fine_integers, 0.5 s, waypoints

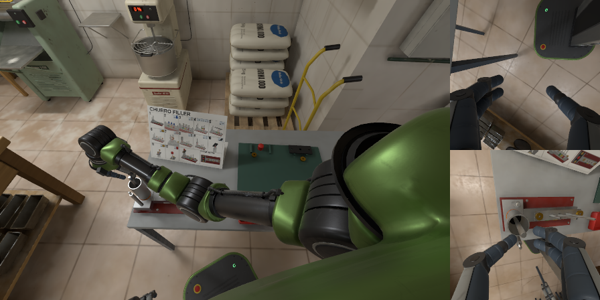R 587 149 1065, -7 -22 -97, -41 -88 23, 26, tips 0 -22 145, 12 21 146, -12 21 146. L 139 217 892, 27 -2 -96, -96 7 -27, 70, tips 0 44 145, 12 -43 147, -12 -43 147. Base. Head -28 54. Camera 96 -32 1731, 51 -27 -81, -47 -88 0
58673,14910,106484,28393,-6222,-229,2586,0,-2178,14519,1151,2121,14650,-1152,2114,14619,13897,21732,89206,-19984,21562,-3001,6971,0,4391,14528,1152,-4290,14652,-1151,-4290,14652,0,0,0,-4874,9494

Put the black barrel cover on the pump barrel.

58238,1797,109081,27706,-9115,-839,3387,0,-2678,14523,1151,2534,14652,-1152,2532,14622,13894,21701,89204,-19982,21561,-2996,7035,0,4366,14530,1152,-4328,14653,-1151,-4328,14653,0,-2,0,-4872,9494
